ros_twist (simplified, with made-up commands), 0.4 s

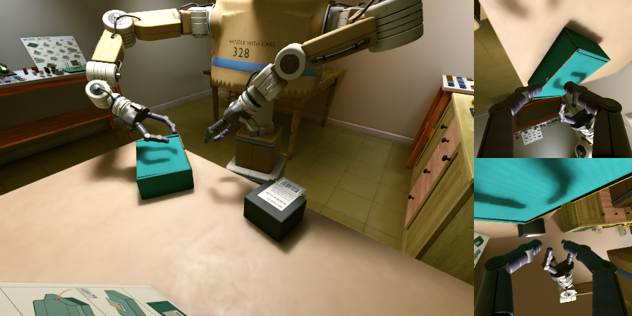R 418 -173 143, -17 87 -47, -98 -9 19, 29, tips 0 -23 146, 0 22 146. L 390 -30 150, 15 -65 -75, 94 -14 31, 30, tips 0 23 146, 0 -23 146. Base. Camera 903 276 465, -77 -34 -54, -41 91 2

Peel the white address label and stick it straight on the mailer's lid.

right_twist: {linear: {x: 0.001, y: 0.001, z: 0.000}, angular: {x: 0.00, y: 0.00, z: 0.00}}
right_gripper: {position: 0.029}
right_thumb: {thumb_x: 0.000, thumb_y: 0.000, thumb_z: 0.000}
right_index: {index_x: 0.000, index_y: 0.000, index_z: 0.000}
left_twist: {linear: {x: 0.001, y: 0.001, z: 0.000}, angular: {x: 0.00, y: 0.00, z: 0.00}}
left_gripper: {position: 0.030}
left_thumb: {thumb_x: 0.000, thumb_y: 0.000, thumb_z: 0.000}
left_index: {index_x: 0.000, index_y: 0.000, index_z: 0.000}
cmd_vel: {linear: {x: -0.005, y: -0.008}, angular: {z: 0.076}}
